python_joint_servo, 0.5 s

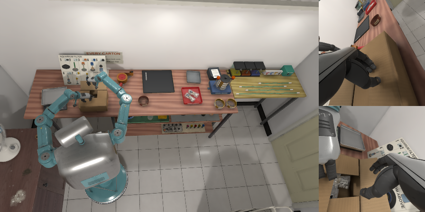R joints 96 33 -74 66 91 -64 -9, 657 -169 179, -1 8 -100, 76 64 5, 59, tips 15 11 125, 21 85 126, 4 86 125. L joints 92 5 -79 66 89 -60 -28, 564 -88 120, 14 0 -99, -12 99 -1, 25, tips 15 -27 124, 21 -66 125, 4 -67 126. Torso joints 275. Base. Camera -483 -190 1734, 42 -26 -87, -38 -92 10
right.servo_j([1.679, 0.576, -1.284, 1.146, 1.592, -1.119, -0.151])
right.gripper.move(0.059)
right.move_thumb(0.015, 0.011, 0.125)
right.move_index(0.021, 0.085, 0.126)
right.move_middle(0.004, 0.086, 0.125)
left.servo_j([1.612, 0.092, -1.377, 1.154, 1.560, -1.042, -0.491])
left.gripper.move(0.025)
left.move_thumb(0.015, -0.027, 0.124)
left.move_index(0.021, -0.066, 0.125)
left.move_middle(0.004, -0.067, 0.126)
torso.move(0.275)
base.move(0.000, 0.000, 0.000)

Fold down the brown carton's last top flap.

right.servo_j([1.685, 0.582, -1.292, 1.068, 1.547, -1.077, 0.160])
right.gripper.move(0.054)
right.move_thumb(0.015, 0.014, 0.125)
right.move_index(0.021, 0.081, 0.126)
right.move_middle(0.004, 0.081, 0.125)
left.servo_j([1.603, 0.087, -1.386, 1.144, 1.551, -1.038, -0.493])
left.gripper.move(0.026)
left.move_thumb(0.016, -0.029, 0.124)
left.move_index(0.021, -0.073, 0.126)
left.move_middle(0.004, -0.067, 0.125)
